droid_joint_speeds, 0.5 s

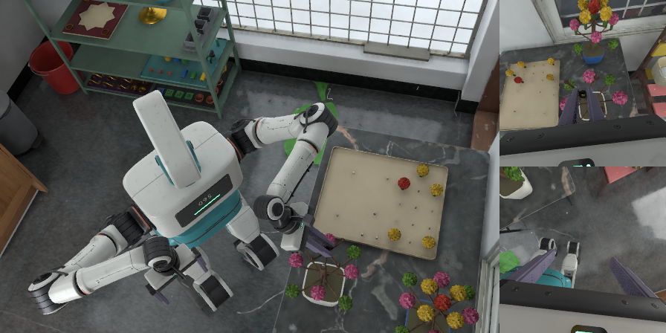R joints 147 50 -106 118 -45 98 -113, 300 -200 329, 0 0 -100, 0 -100 0, 128. L joints 130 26 -101 101 -87 101 -76, 502 166 338, 47 34 -82, 59 -81 0, 17. Torso joints 246. Base. Camera 865 -186 1671, -47 23 -85, 63 76 -14

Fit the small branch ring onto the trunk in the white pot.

[0.00, 0.00, 0.00, 0.00, 0.00, 0.00, 0.00, 0.00, -0.08, -0.11, -0.03, -0.03, -0.04, -0.05, 0.10, 1.00, 0.000, 0.000, 0.000, 0.000]
